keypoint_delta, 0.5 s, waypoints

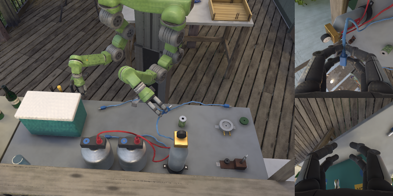R -474 1154 967, -15 98 -16, 80 2 -60, 30, tips 18 -23 147, 18 22 147, -18 22 147, -18 -22 147. L 67 909 636, 67 52 -53, -11 77 63, 3, tips 18 10 144, 18 -9 144, -18 -16 145, -18 14 145. Base. Camera 2033, -1 78 62, 100 1 0

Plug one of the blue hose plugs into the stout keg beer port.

R500500500496500503504500497t500500500i500501500m500501500r500499500 L416505528401502429414508444t500475485i500535476m500542472r500460474 B500500500
